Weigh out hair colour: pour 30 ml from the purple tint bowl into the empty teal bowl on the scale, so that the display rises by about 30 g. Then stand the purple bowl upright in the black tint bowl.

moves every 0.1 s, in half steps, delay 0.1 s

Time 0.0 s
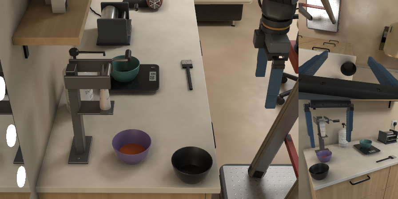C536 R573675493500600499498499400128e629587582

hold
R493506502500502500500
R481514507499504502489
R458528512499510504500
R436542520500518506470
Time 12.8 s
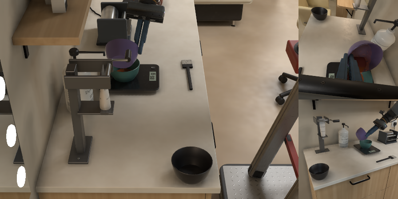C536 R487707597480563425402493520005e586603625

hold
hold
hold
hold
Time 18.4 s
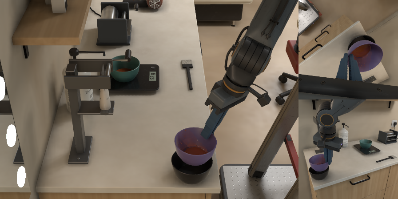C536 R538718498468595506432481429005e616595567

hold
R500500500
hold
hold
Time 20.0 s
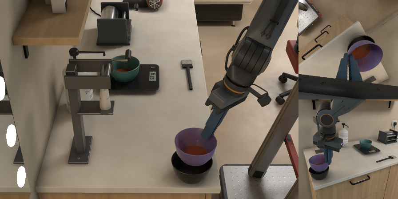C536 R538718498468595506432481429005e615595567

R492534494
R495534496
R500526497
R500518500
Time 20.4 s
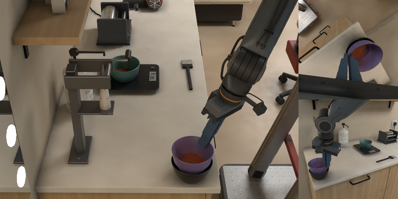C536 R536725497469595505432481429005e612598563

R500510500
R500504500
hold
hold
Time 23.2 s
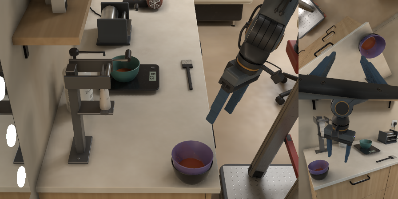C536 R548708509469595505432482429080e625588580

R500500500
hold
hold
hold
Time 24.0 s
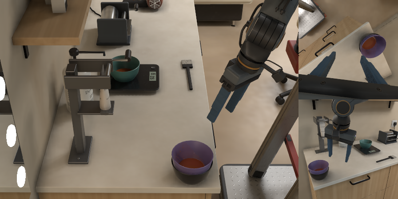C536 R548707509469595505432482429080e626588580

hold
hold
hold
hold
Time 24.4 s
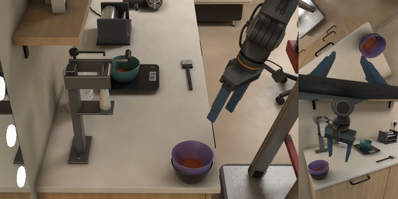C536 R548707509469595505432482429080e626588580

hold
hold
hold
hold
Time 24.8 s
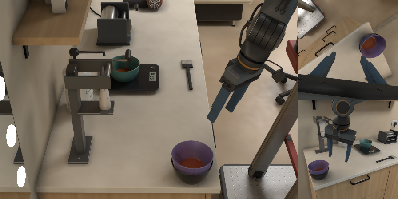C536 R548707509469595505432482429080e626588580

done
